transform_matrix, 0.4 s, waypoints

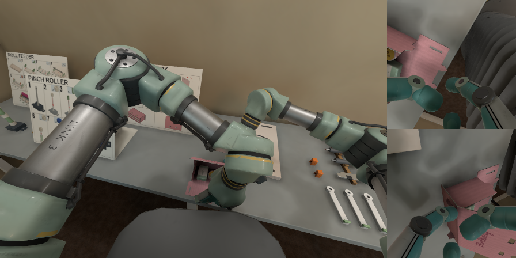R 447 -100 57, -35 40 -85, -56 64 53, 10, tips 0 0 147, 17 9 108, -17 10 108. L 299 -58 61, 7 13 -99, -70 -70 -14, 9, tips 0 0 146, 17 -10 108, -16 -9 109. Base. Head 3 42. Camera 109 2 514, 74 4 -67, 5 -100 0
right matrix: -0.752 -0.560 -0.349 0.447 -0.660 0.636 0.401 -0.100 -0.003 0.531 -0.847 0.057; gripper: 0.010; thumb: 0.000 0.000 0.147; index: 0.017 0.009 0.108; middle: -0.017 0.010 0.108
left matrix: 0.715 -0.696 0.070 0.299 -0.698 -0.705 0.126 -0.058 -0.038 -0.139 -0.990 0.061; gripper: 0.009; thumb: 0.000 0.000 0.146; index: 0.017 -0.010 0.108; middle: -0.016 -0.009 0.109
base: 0.000 0.000 0.000
head: 0.051 0.734

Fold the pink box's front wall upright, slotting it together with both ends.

right matrix: -0.745 -0.566 -0.353 0.448 -0.667 0.631 0.396 -0.099 -0.002 0.531 -0.848 0.057; thumb: 0.000 -0.001 0.147; index: 0.017 0.009 0.109; middle: -0.017 0.010 0.109
left matrix: -0.105 -0.973 0.206 0.302 -0.994 0.104 -0.018 -0.065 -0.004 -0.207 -0.978 0.030; middle: -0.017 -0.010 0.109
base: 0.000 0.001 0.000
